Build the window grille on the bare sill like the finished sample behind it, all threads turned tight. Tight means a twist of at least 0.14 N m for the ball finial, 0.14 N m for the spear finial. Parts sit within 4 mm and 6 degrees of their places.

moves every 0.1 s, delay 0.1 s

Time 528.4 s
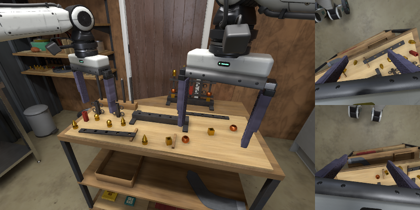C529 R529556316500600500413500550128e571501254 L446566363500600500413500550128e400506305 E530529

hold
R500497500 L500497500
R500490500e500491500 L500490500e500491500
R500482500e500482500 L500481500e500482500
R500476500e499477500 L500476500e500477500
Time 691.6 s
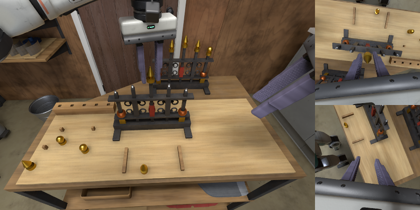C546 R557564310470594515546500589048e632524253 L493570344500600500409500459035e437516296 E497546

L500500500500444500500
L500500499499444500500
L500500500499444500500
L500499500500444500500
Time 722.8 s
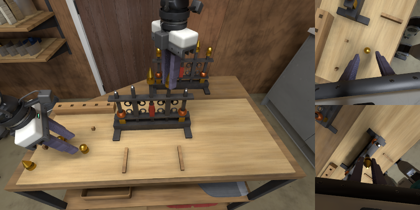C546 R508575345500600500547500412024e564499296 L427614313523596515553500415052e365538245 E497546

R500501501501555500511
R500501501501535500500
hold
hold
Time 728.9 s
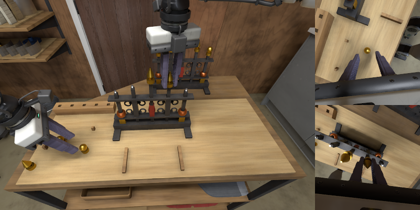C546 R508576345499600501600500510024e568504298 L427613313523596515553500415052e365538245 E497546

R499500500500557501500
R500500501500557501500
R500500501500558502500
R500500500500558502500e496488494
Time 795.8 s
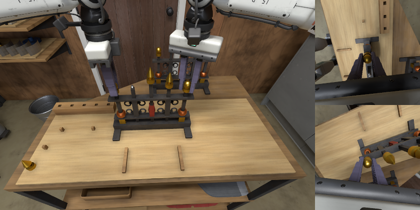C546 R523581346500600500421500561026e582517300 L463581343500600500511500599026e410515290 E497546

R500501500500559501500e501492498 L500500500500555500500e499503500
R500501500501559500500 L500500500500555500500
R500501500501559500500 L500500500500555500500
R500501501501559500500 L500500500500555500500
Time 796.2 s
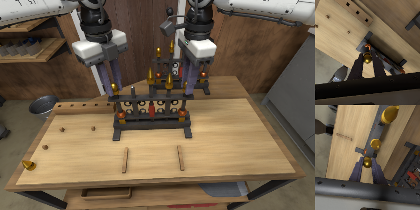C546 R523581345500600500497500600026e582514299 L463581343500600500581500559026e409517290 E497546

R500501501501559500500 L500500500500555500500
R500501501501559500500e499491497 L500500500500555500500
R500501501501559500500 L500500500500556500500
R500501501501559500500 L500500500500556500500
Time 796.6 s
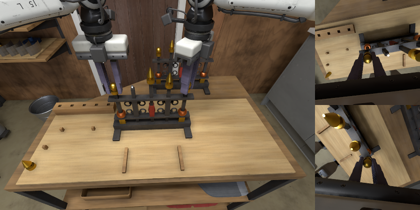C546 R523581345500600500568500573026e582512298 L463581343500600500600500491026e409519291 E497546

R501501501501559500500 L500500500500555500500
R501501501501559499500 L500500500500555500500
R501501501501559499500e495488496 L500500500500555500500
R501501501501559499500 L499500500500555500500
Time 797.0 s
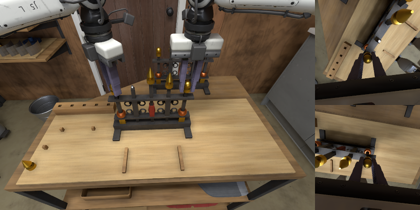C546 R523581345500600500600500494026e581509298 L463581343500600500560500420026e409522291 E497546

R501501501501559499500 L499500500500555500500e500500500
R501501501501559499500 L500500500500555500500
R501501501500556499500 L499500500500552500500
R501501501500536499500 L499500500500533500500
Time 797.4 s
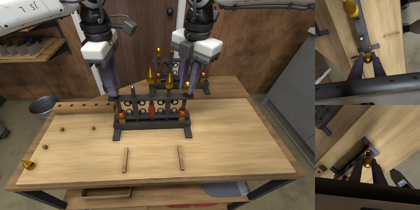C546 R523581346501600500552500415027e578503296 L463581343501600500476500403026e408523291 E497546

L501500500500513500500
hold
hold
R500500500500501500513 L501500499500501500513
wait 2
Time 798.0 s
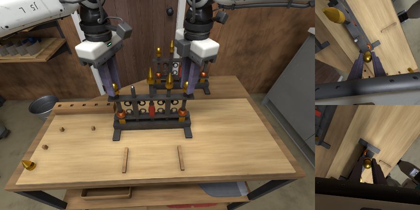C546 R524581346501600500542500409026e578503296 L463581343500600500466500406026e409523291 E497546

hold
L500500500
hold
hold
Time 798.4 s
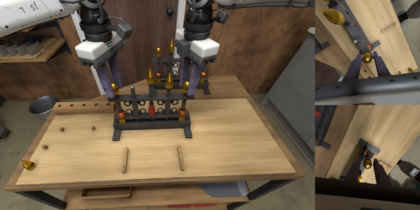C546 R524581346501600500542500409039e578503296 L463581343500600500465500406039e408523291 E497546

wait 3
R500498500 L500498500
R499486500 L500484500
R500471500 L498469499500499500513
R502462499 L490466494500493500500
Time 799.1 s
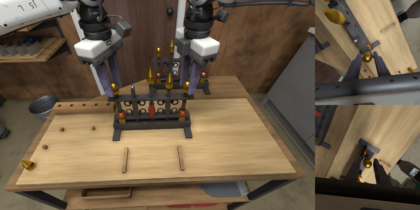C546 R523577346501600500542500409039e577501294 L463576343501600500465500406039e409520291 E497546

R507464498 L480476488500485500500
R522481496 L469498482500477500500
R536502495 L461518478499471500500
R537524495 L459528476499468500500
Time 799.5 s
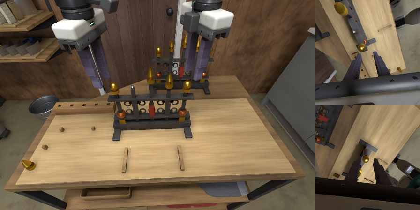C546 R530566345501600501542500409039e585498291 L453570337501600501491501400039e397519284 E497546

R529537496e526510495 L459528476499468500500
R520536496 L458528475499468500500
R514526497 L457529475499468500500
R507514499 L458529476499468500500
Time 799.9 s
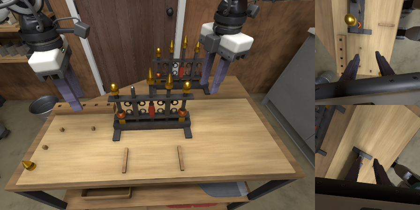C546 R541578343501600500542500409039e592502289 L437582327501600500533500406052e384524274 E497546

L459528476499468500500
R500501500 L458528476500468501500e476510463
L458528475500468501500
L459527476500469500500
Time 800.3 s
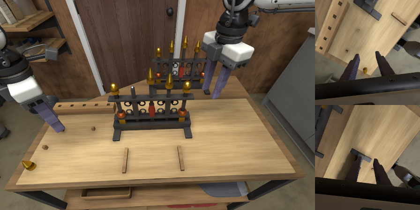C546 R543582343501600500542500409039e594503289 L419594317500600500573500432052e371530258 E497546

L458528476499469500500
L458528476499468500500
L460527477500469500500
L466523480500474500500
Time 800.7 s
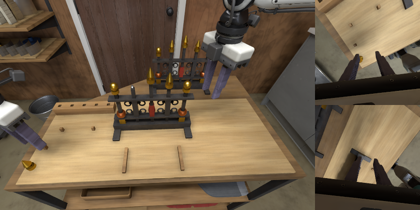C546 R543582343501600500542500409039e594503289 L400606306501600500596499474052e364535240 E497546

L474517485500481501500
R500500500 L486509492500490501500
L496503497
hold
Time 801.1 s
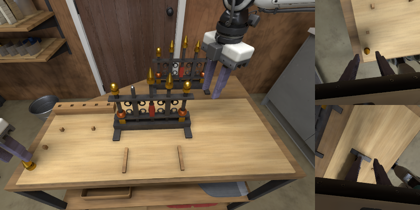C546 R543582343501600500542500409039e594503289 L389614299500600500600500503052e362538230 E497546

hold
hold
L500513501500499500500
L500527502
L499531501
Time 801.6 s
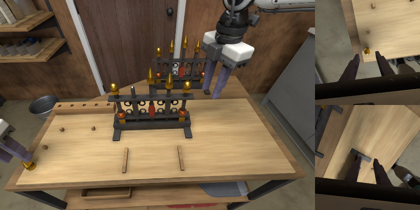C546 R543582343501600500542500409039e594503289 L389616300500600500600500504052e362538230 E497546

L500527500
L500521500500500500500
L500515500
L500508500
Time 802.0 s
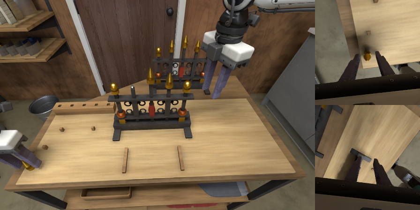C546 R543582343501600500542500409039e594503289 L389628300500600499600500504052e362540233 E497546

hold
hold
L500499500500500500460
L500499500500500500460
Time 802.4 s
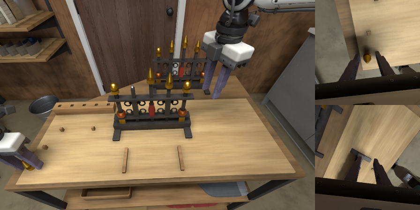C546 R543582343501600500542500409039e594503289 L389630300500600500600500504052e362540233 E497546

L500500500500500500460
L500500500500500500460
L500500500500500500475
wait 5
L500485500
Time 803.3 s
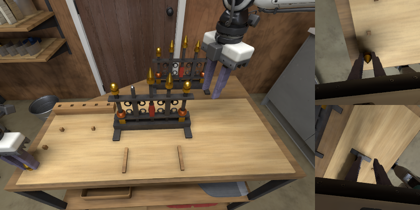C546 R543582343501600500542500409039e594503289 L389630300500600500600500504025e362540233 E497546

L501469501500499500500
L509460505500495500500
L518460509500491500500
Re500500500 L528464514500486500500e504490523
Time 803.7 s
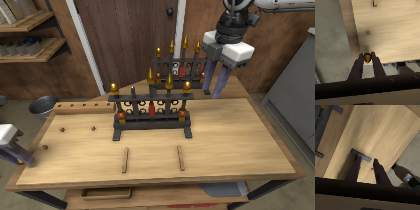C546 R543582343501600500542500409039e594503289 L390619300500600500600500507025e362539232 E497546

L536469518499482500500
L540471520499480500500
L541472519500480500500
L541471519500480500500
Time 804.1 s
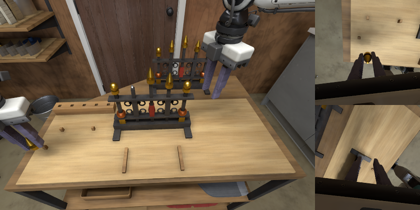C546 R543582343501600500542500409039e594503289 L407603309500600499594500535025e366533248 E497546

L541471520500479500500
L541471520500479499500
L540471520501479499500e523483534
L540471520500480500500e526480533
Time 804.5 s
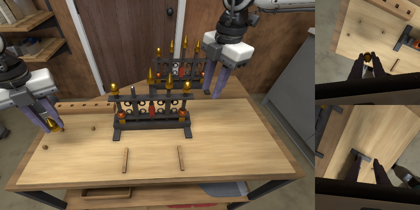C546 R543582343501600500542500409039e594503289 L423592316500600499581500559025e373529261 E497546

L540471520500480500500
L541471520500479500500
L540471519501479500500
L540471519501480500500
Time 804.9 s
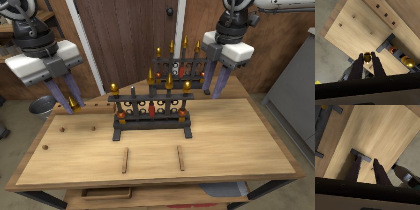C546 R543582343501600500542500409039e594503289 L442578326500600499555501583025e389519278 E497546

L540471520501480500500
L541471520500480499500
L540471520500480499500
L540471520501479500500
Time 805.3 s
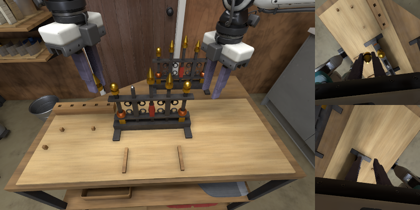C546 R543582343501600500542500409039e594503289 L458567333500600499532501595025e402513285 E497546

L539473519501480500500
L535483517501483500500
L527496514501486500500
L515511508500492500500
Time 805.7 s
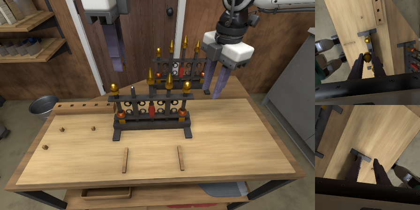C546 R543582343501600500542500409039e593503289 L474556342500600499503501600025e422507291 E497546

L505520503
L500515500
L499505500
hold
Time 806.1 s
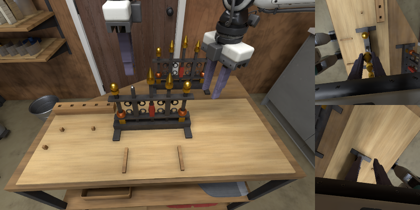C546 R543582343501600500542500409039e594503289 L478562344500600499496501600025e425509293 E497546

hold
L499510500501500500500
L498521500
L499525500
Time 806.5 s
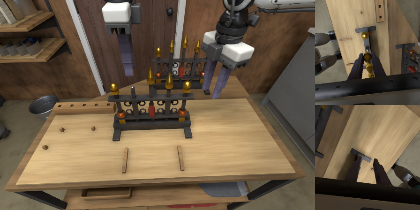C546 R543582343501600500542500409039e594503289 L478565344500600500496500600025e423511293 E497546

L500521500
L500514499
L500508499
L500506500
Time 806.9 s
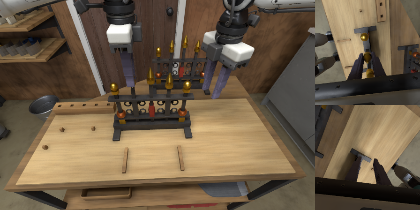C546 R543582343501600500542500409039e594503289 L478572344500600500496500600025e422514294 E497546

L500505500
L500503500
hold
hold
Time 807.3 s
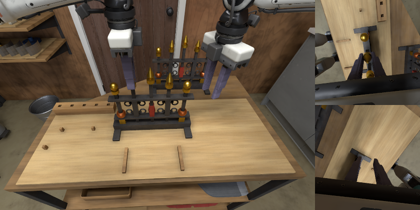C546 R543582343501600500542500409039e594503289 L478574344500600500496500600025e422515294 E497546

L500500500500523500500
L500501500500546500500
L500501500500554500500
L500501500500555500500
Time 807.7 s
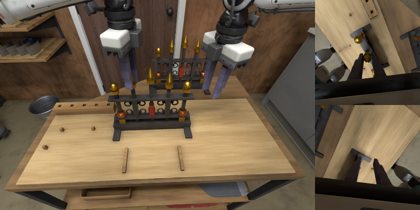C546 R543582343501600500542500409039e594503289 L478574344501600500547500588025e422517294 E497546

L500501500500556500500
L500501500500556500500
L500501500501555500500
L499501500501555500500
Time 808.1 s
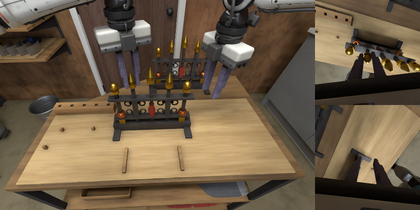C546 R543582343501600500542500409039e594503289 L478575344501600500597499524025e421519295 E497546

L499501500500555500500
L500501500500555500500
L500501500501555501500e500501500
L500501500501556500500
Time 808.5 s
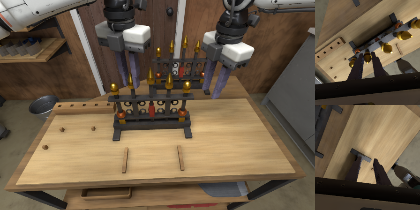C546 R543582343501600500542500409039e594503289 L478575344501600500584500445025e421520295 E497546

L499501500500556500500
L499501500500555501500
L500501500500555501500
L500501500500555500500
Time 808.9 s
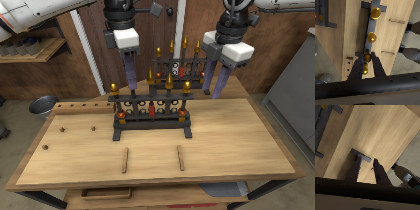C546 R543582343501600500542500409039e594503289 L478575343501600500526500403025e421521295 E497546

L499501500501555500500
L499501501501555500500
L500501501500556500500
L500501501500556500500
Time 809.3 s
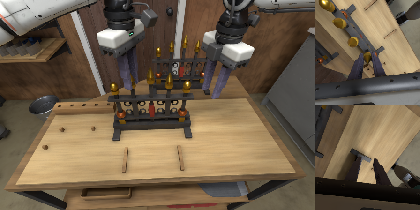C546 R543582343501600500542500409039e594503289 L478575344501600500446500416025e421522296 E497546

L500501500501555500500
L500501500501555500500
L500501501501555500500
L500501501501555500500
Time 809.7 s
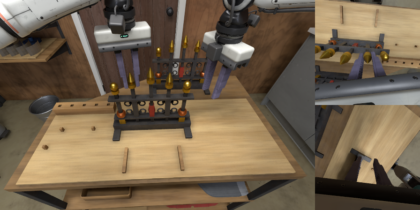C546 R543582343501600500542500409039e594503289 L478575344500600500400500493025e422524296 E497546

L500501500500556500500
L500501500500552500510
L500501500500532500500
L500501500500512500500
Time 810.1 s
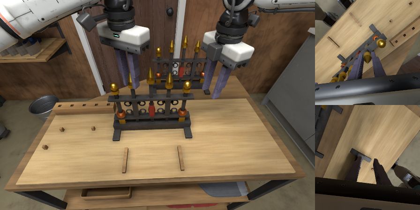C546 R543582343501600500542500409039e594503289 L478575344501600500417500556027e422525296 E497546

hold
L500500500501496500500
L500500500500475500500
L500499500500453500500
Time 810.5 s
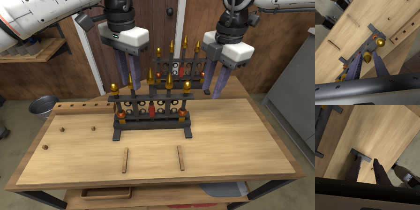C546 R543582343501600500542500409039e594503289 L478575344500600500411500547035e421525296 E497546

L500499500500443500500
L500500500500442500500e500494499
L500500500499442500500
L501500500499441500500
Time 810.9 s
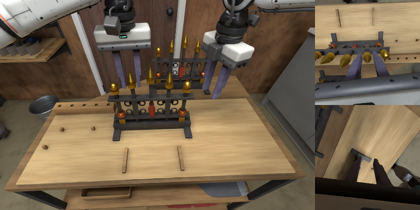C546 R543582343501600500542500409039e594503289 L478575344500600500404500474035e422523296 E497546

L501500500500441500500
L500500500500442500500
L500500500500442499500
L500500500500441499500
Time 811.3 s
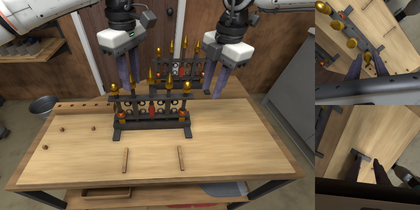C546 R543582343501600500542500409039e594503289 L478575344500600500469500405035e422522296 E497546

L500500500500441500500
L500500500500442500500
L500500500500442500500
L500500500500441500500
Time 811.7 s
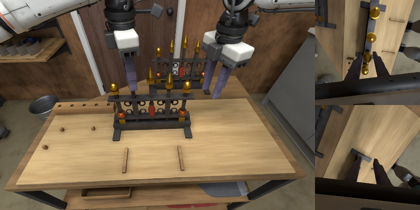C546 R543582343501600500542500409039e594503289 L478575344500600500544500410035e422521296 E497546

L500500500500441500500
L500500500500442500500
L500500500500442500500
L500500500500441500500e500492498
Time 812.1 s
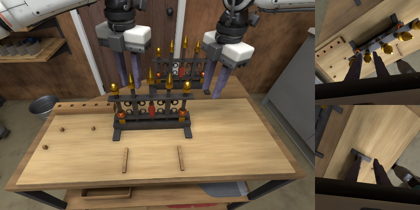C546 R543582343501600500542500409039e594503289 L478575344500600500597500476035e422520295 E497546

L500500500500441500500
L500499500500442500500
L500500500500442499500
L500500500500441500500
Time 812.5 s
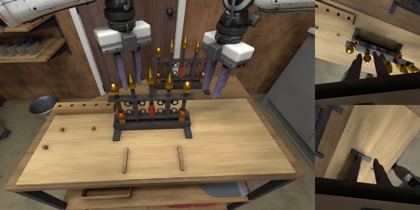C546 R543582343501600500542500409039e594503289 L478575344500600501574499568035e421517294 E497546

L500500500500441500500
L500500500500442500500
L499500500500442500500
L500500500500445499483
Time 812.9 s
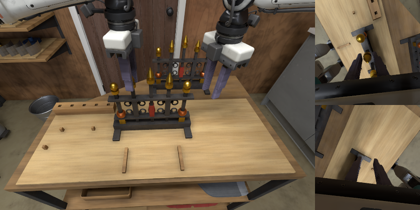C546 R543582343501600500542500409039e594503289 L478575344500600501506499600035e421515294 E497546

L501500500500465499500
hold
L500500500499498500500
hold
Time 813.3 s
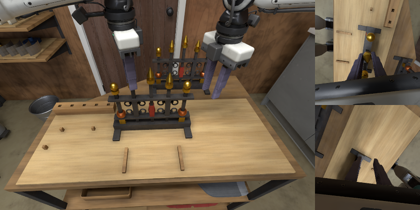C546 R543582343501600500542500409039e594503289 L478575344501600501465499593025e421514293 E497546

hold
hold
hold
L499500500500500500490
hold
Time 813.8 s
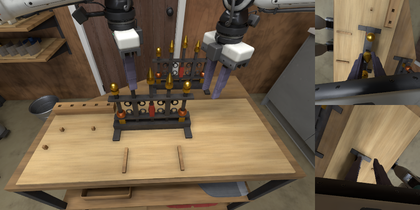C546 R543582343501600500542500409039e594503289 L478575344500600501464500593025e421514293 E497546

hold
hold
L500500500500525501500
L500500500500549501500
